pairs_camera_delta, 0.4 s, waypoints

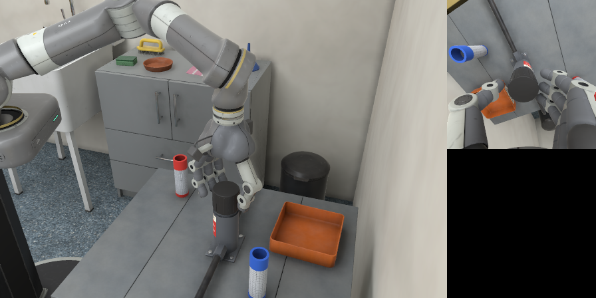R 9 92 874, 0 86 52, -69 -38 62, 71, tips 0 -48 176, 30 45 178, 0 46 178, -30 45 178. Camera 696, 0 -85 -52

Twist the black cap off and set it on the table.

position x=-1 y=+1 z=+0 rotation rx=+0.1 ry=+5.5 rz=+3.3 grip=-31 thumb thumb_x=+0 thumb_y=+14 thumb_z=+0 index index_x=+0 index_y=-12 index_z=+0 middle middle_x=+0 middle_y=-9 middle_z=+0 ring ring_x=+0 ring_y=-12 ring_z=+0
